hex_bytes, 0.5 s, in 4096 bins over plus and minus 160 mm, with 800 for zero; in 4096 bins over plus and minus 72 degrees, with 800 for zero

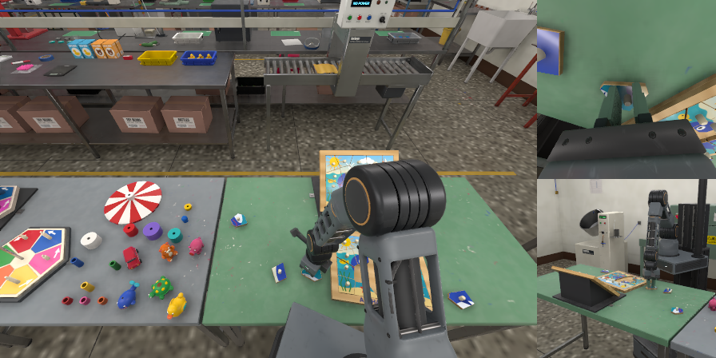R 148 751 286, 0 100 0, 67 0 74, 20. Base. Camera 776, 0 74 68, 100 0 0

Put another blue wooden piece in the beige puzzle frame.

8028007B7800800800FEE800800800
